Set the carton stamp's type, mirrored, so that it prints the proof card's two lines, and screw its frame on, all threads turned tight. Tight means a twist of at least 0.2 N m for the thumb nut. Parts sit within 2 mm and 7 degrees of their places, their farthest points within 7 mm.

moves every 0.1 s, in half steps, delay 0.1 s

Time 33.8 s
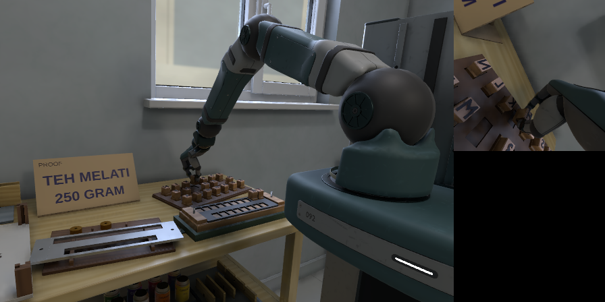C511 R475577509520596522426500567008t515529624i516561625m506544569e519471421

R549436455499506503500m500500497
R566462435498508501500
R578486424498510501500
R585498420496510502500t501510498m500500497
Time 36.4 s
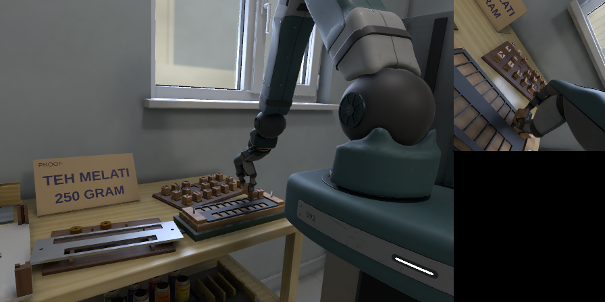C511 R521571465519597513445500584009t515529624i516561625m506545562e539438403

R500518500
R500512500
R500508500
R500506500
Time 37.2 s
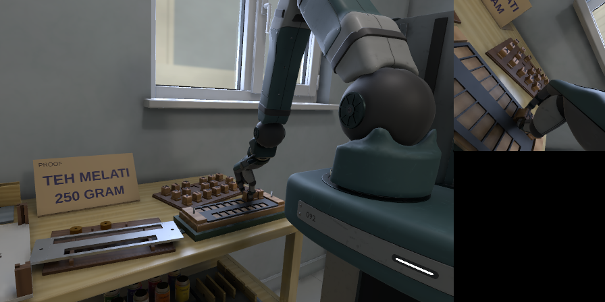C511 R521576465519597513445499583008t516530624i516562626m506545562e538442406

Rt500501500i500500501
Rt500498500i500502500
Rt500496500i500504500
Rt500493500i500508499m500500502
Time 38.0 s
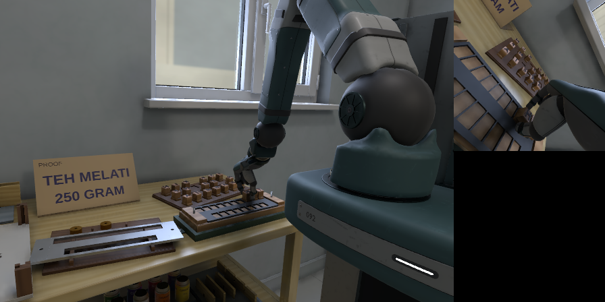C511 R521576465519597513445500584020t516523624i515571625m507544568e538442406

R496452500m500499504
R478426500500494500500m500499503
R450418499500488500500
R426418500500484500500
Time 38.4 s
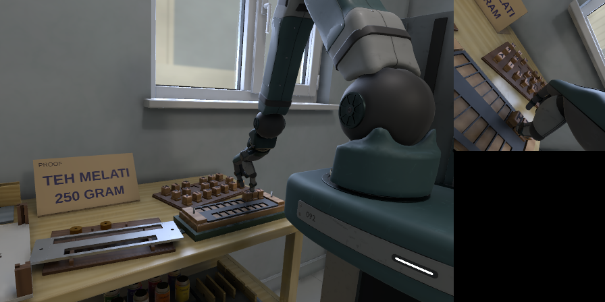C511 R518566465519597514443499582019t515523624i515570626m507543573e539434397

R414420499500482500500
R408424500500482500500
R402432501499482503500
R394442500497484504500
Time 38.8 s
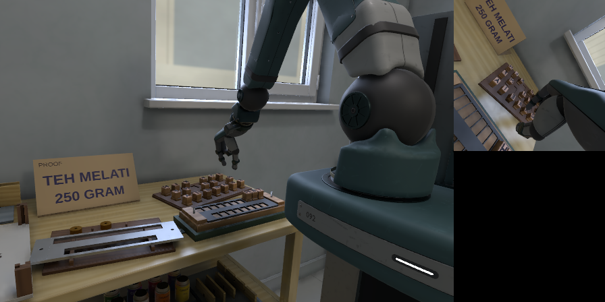C511 R503552465517597516434499575018t515523624i515570626m507543574e538430389

R387458499496488505500
R383472499495490507500
R379488501493494508500
R377496500491496509500
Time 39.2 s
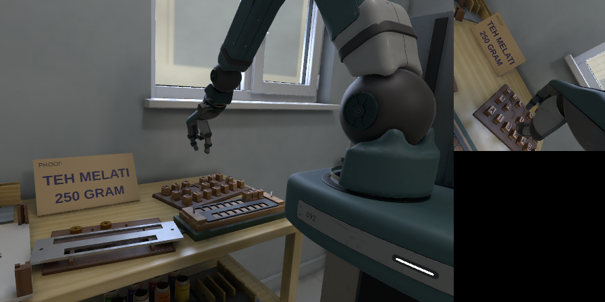C511 R481542466513598515427499569018t515523624i515570626m507543574e532430386

R378500499491496509500
R378500499493498508500
R378500499493498508500
R378500499491500509500
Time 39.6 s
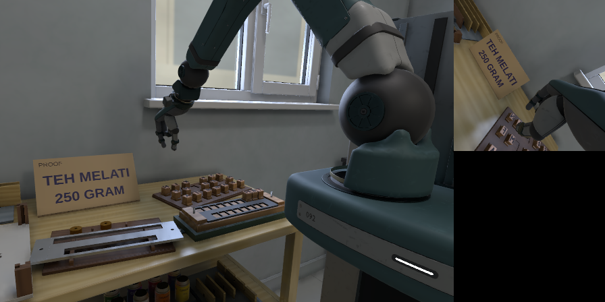C511 R454542467507599508426499567018t515523624i515570626m507543574e519439392

R381500500491500509500
R388500501492502506500
R402500501492502506500
R428500499
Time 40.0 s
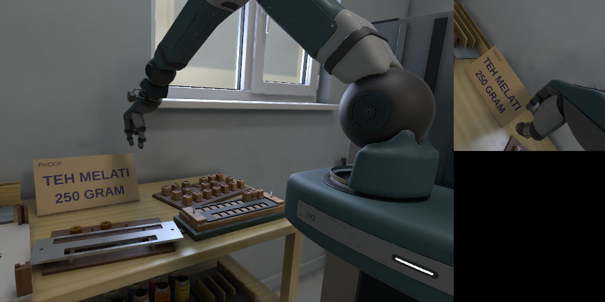C511 R430542467502600502426501567018t515523624i515570626m507543574e508449396

R465500498
R492500497501500502500
hold
hold
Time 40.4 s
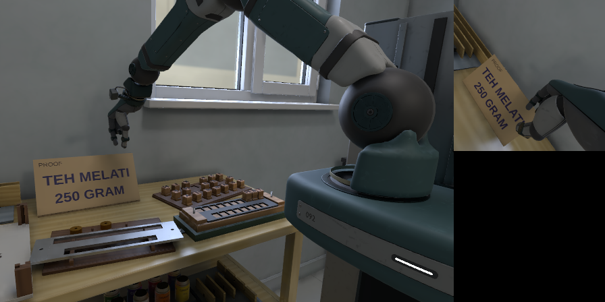C511 R423542467501600500426500567018t515523624i515570626m507543574e506451396

hold
hold
B495500500
B486500500
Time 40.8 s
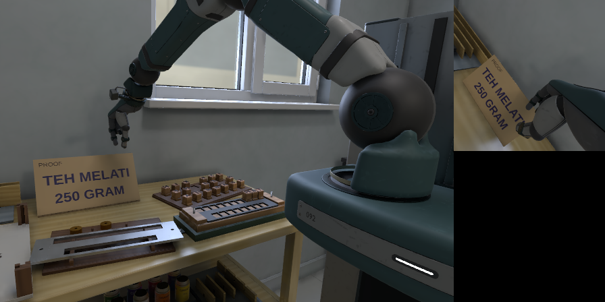C511 R423542467500600500426500567018t515523624i515570626m507543574e506451396

B475500500
R504498503 B466500500
B457500500
B448500500
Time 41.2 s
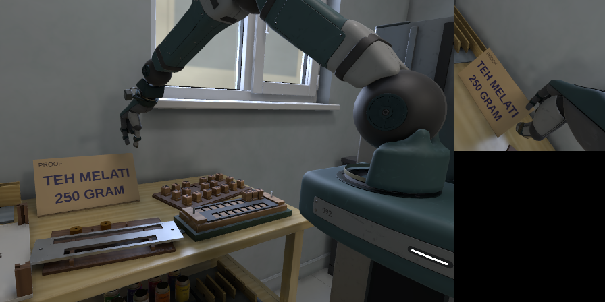C511 R434542474500600500426500567018t515523624i515570626m507543574e517451403

B441500501
B435500501
B431500501
B428500501
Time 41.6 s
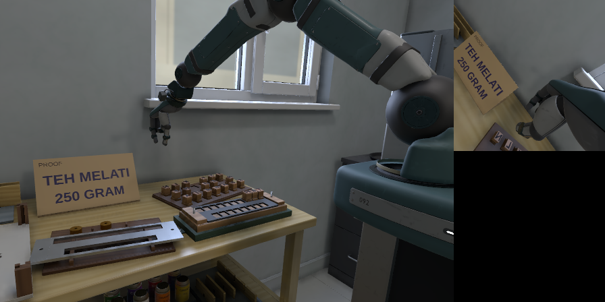C511 R455542488500600500426500567018t515523624i515570626m507543574e538451418

B427500501
B427500501
B428500500
B431500500
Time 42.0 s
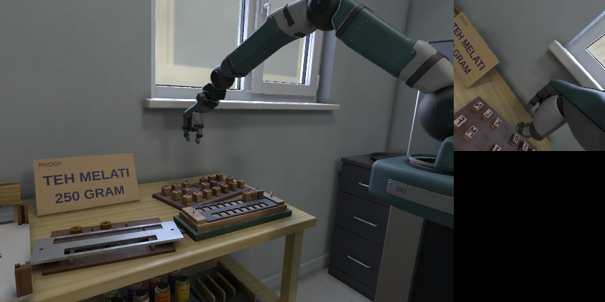C511 R480542505500600500426500567018t515523624i515570626m507543574e563451434

B436500500
B442500501
B450500501
B458500501
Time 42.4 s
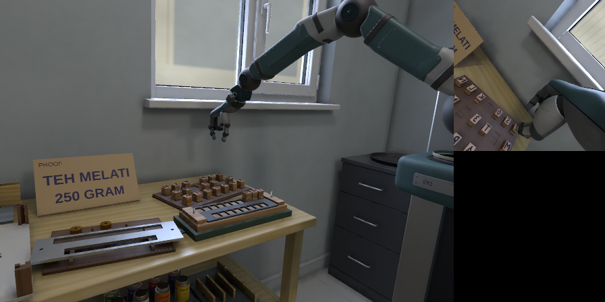C511 R498542517500600500426500567018t515523624i515570626m507543574e578451445

B467500500
B477500500
B488500500
hold
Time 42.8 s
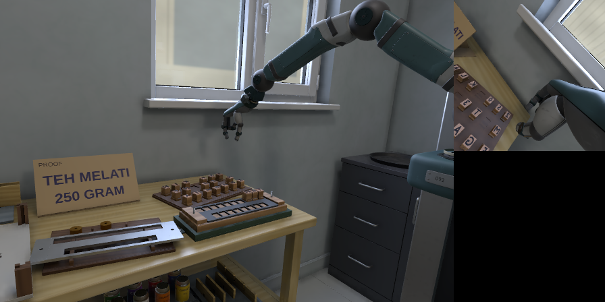C511 R508542524500600500426500567018t515523624i515570626m507543574e590451453

hold
hold
hold
R500532500
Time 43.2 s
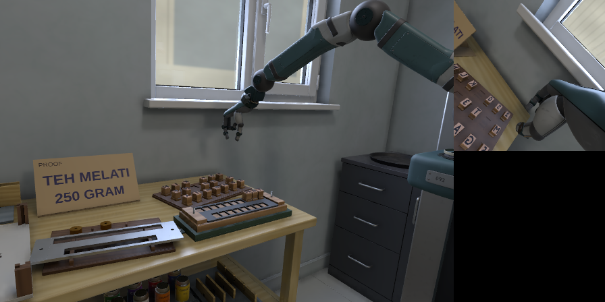C511 R508542524500600500426500567018t515523624i515570626m507543574e591451453

R500566500
R500596500
R499600503
R500594500
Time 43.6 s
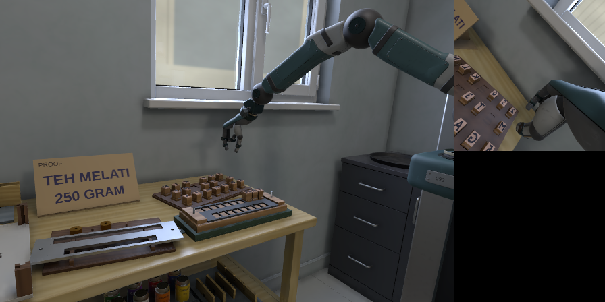C511 R508556524501600500426500567018t515523624i515570626m507543574e588456456

R500576500
R500544500
hold
hold
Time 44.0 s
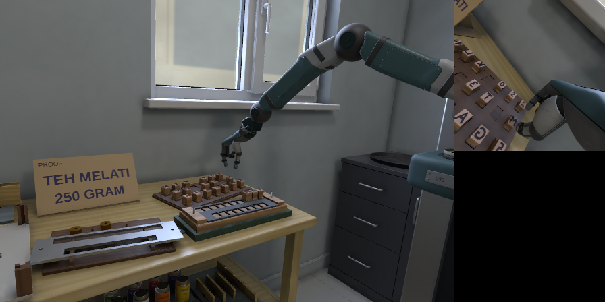C511 R508569524500600500426500567018t515523624i515570626m507543574e585464459

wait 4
R499500498
hold
hold
hold
R499526498
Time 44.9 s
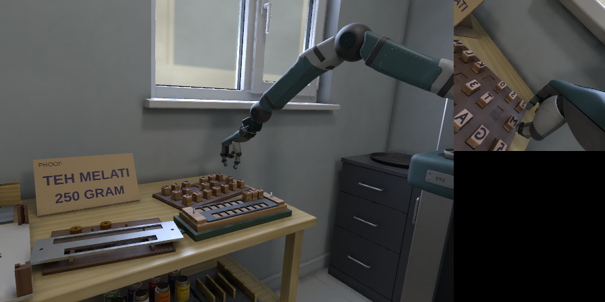C511 R508569524500600500426500567018t515523624i515570626m507543574e585464459

R498552496498502501500
R499564498
R500554500i500499500
R502536499t500504499i500495499
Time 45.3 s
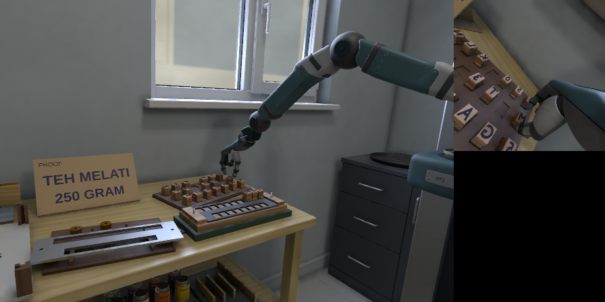C511 R508578524500600499426501568018t515523624i515570626m507543574e583469461

R500520500t500504500i500495500
R500510500i500495500
R500506500t500503501
Rt500503500i500496500
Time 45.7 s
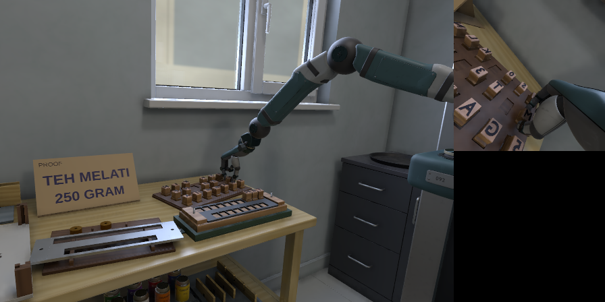C511 R508583524500600500426500567012t515527624i516565625m507543574e582473462

Rt500504500
Rt500501500i500499500
Rt500504499i500496499
Rt501508498i501492497m500500497
R500494500t501510497i502490497
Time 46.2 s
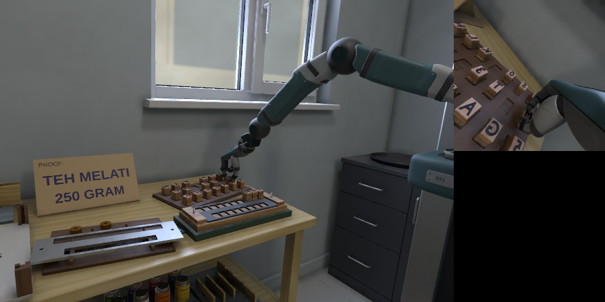C511 R508583524500600500426500567009t515529624i515563625m507543574e582473462

R500482500m500500497
R500456500t500510497i501490497m500500497
R500434500m500500497
R500422500499504503500m500500497
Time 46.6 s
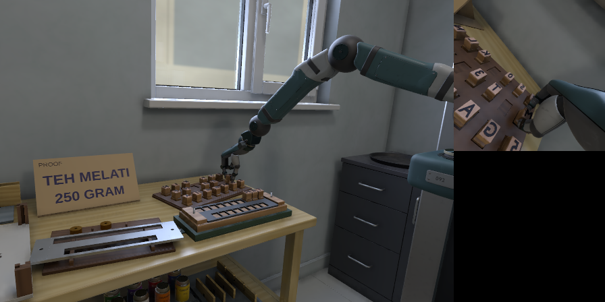C511 R508577524500600500426500567008t515530624i516562625m507543569e583468460

R502430499497506504500
R500456500496506502500t501510498m500500497
R500484500
hold
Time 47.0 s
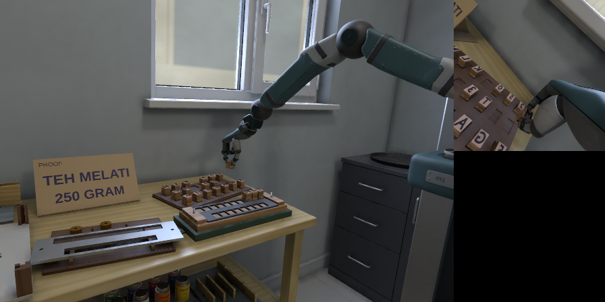C511 R508566523498600498428500570008t515530624i515562625m507543567e585462458

Rm500501498
hold
B506500500
Rm500501499 B517500500
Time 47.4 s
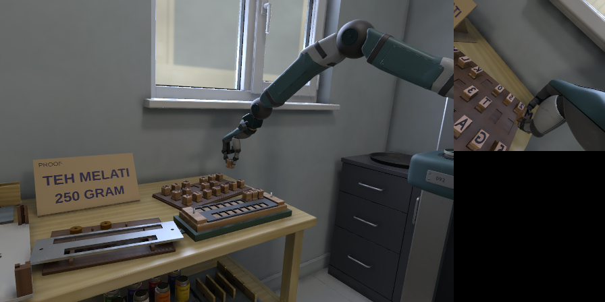C511 R508565523498600498429500570008t515530624i515562625m507544564e585462458

B531500500
B543500500
B553500500
B560500500
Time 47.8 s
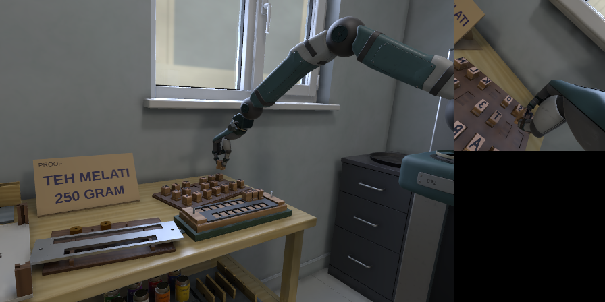C511 R494565514498600498428500570009t515530624i515562625m507545563e572462449

B566500500
B569500500
B569500500
B566500500
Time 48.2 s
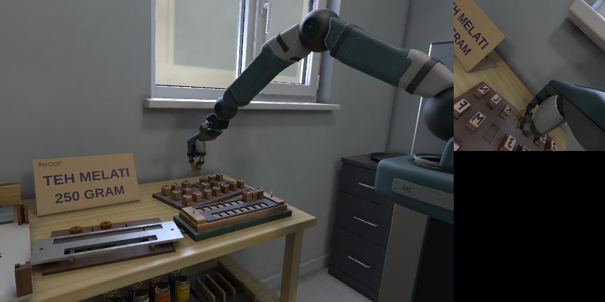C511 R474566501498600498428500570009t515530624i515562625m507545563e555462438

B561500500
B553500500
B544500500
B532500500
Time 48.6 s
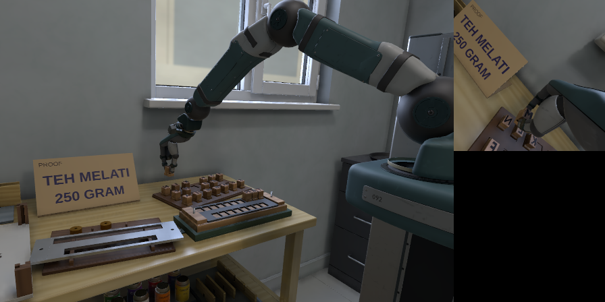C511 R454566487498600498428500570009t515530624i515562625m507545563e534462423

B520500500
hold
hold
hold
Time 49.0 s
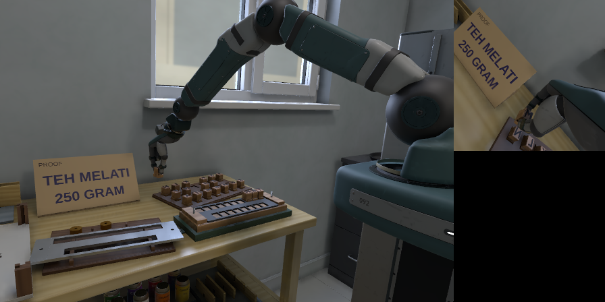C511 R449566483498600498428500570009t515530624i515562625m507545563e526462418

hold
hold
hold
R536500486500502500500
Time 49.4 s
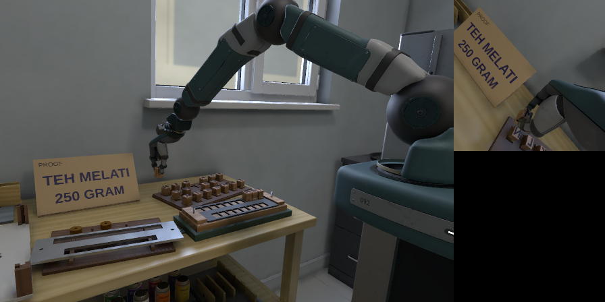C511 R449566483498600498428500570009t515530624i515562625m507545563e526462418

R571500472500504500500
R599498461500506500500
R606498457500508500500
R610500457499508498500
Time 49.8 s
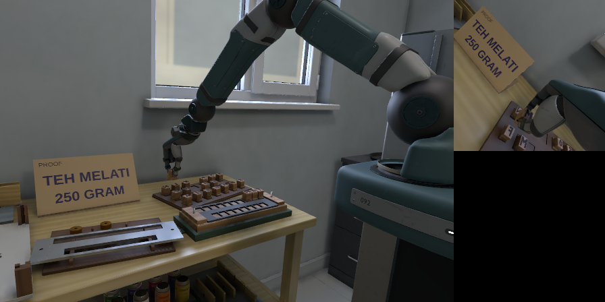C511 R463565477498600498431500572009t515530624i515562625m507545563e532454416

R613500458499510498500
R612500456499510498500
R612502456499512498500
R613502458499512498500
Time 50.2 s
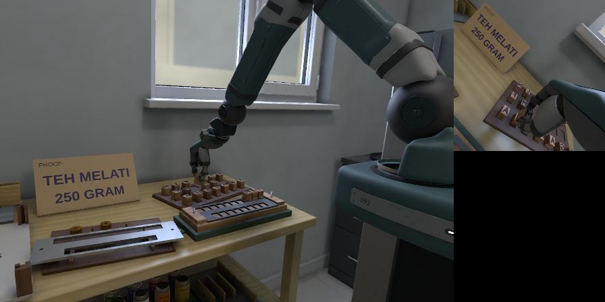C511 R489565467498600498437500577008t515530624i515562625m507545563e544440411

R611500459499512498500
R600500462499512498500
R583500469499512498500
R550502483
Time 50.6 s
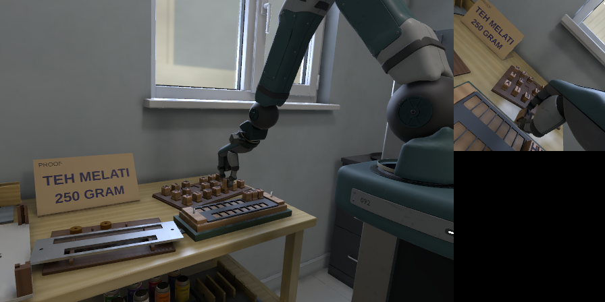C511 R507565460497600499443500582008t515530624i515562625m507545563e551435408

R521500496
hold
hold
R500500500
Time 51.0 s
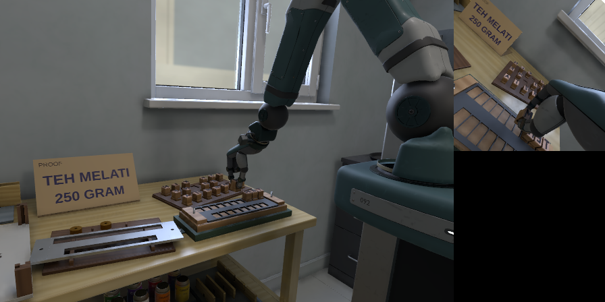C511 R511565458498600498444500583008t515530624i515562625m507545563e554433407

hold
R498510501
R496528502497500499500
R496540500
R498540501497500499500
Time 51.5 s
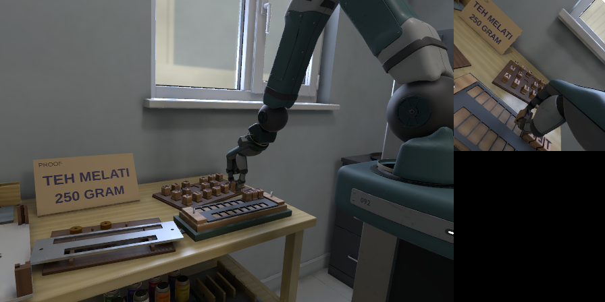C511 R511568458498600498444501583008t515530624i515562625m507545563e552435408

R500532500
R502524499
R500516500
R500510500
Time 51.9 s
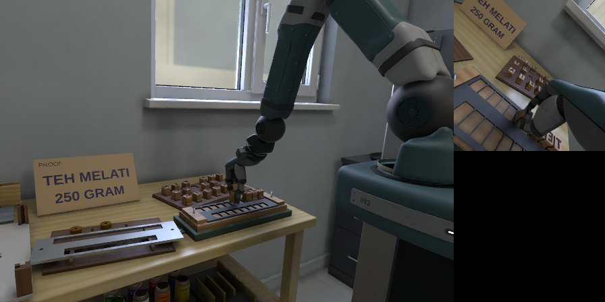C511 R511575458499600496444502583008t515530624i515562625m507545563e548440413

R500506500
hold
hold
hold
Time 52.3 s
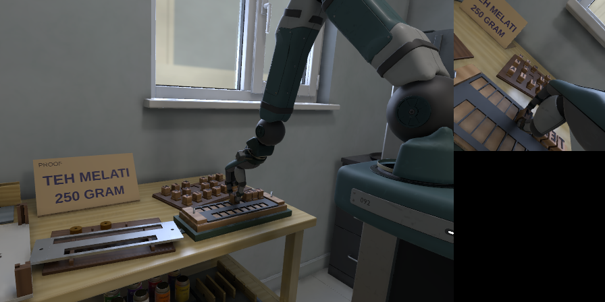C511 R511576458499600497444502583009t515530624i515562625m507545563e548440414

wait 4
Rt501505499i501495499
Rt499500500i500499500
Rt500498500i500502500
Rt500496500i500504500
Rt500495500i500506500m500500502
Ri500506500m500499506
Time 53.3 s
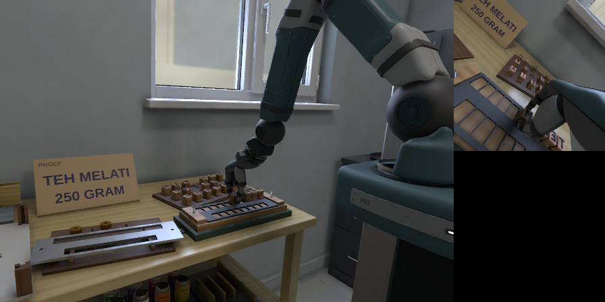C511 R511576458499600497444502583013t515527624i515565625m507545563e548440414

Rm500498508
Rm499499507
R501484502m499500505
R497454504
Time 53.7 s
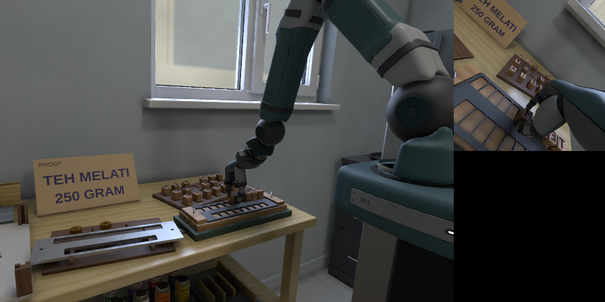C511 R511576458499600496444502583018t515524624i515570625m506543571e548440414

R487426514m500500502
R471414531
R451422550502496499500
R438440563503490496500
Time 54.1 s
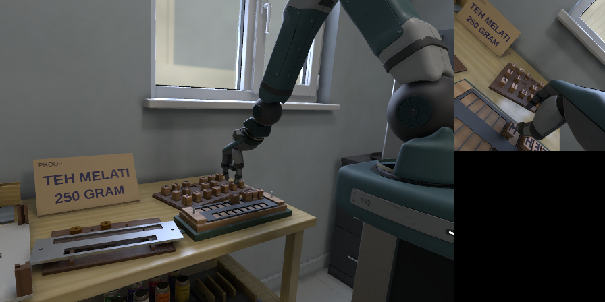C511 R507562463499600497444502583018t515524624i515571625m506543574e553434407

R432478569508482494500
R432526569512476489500
R440560558514474488500
R449570546513476491500
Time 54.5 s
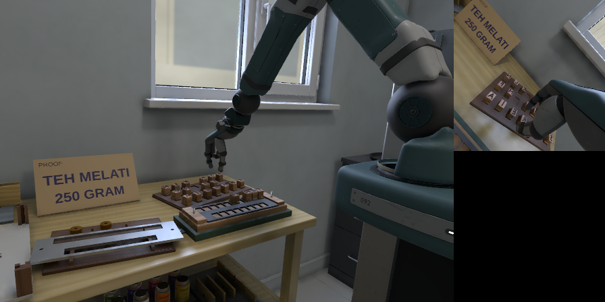C511 R494560477505600502434501575018t515524624i515571625m506543574e549437410

R465554529511482495500
R484528513505490497500
hold
hold
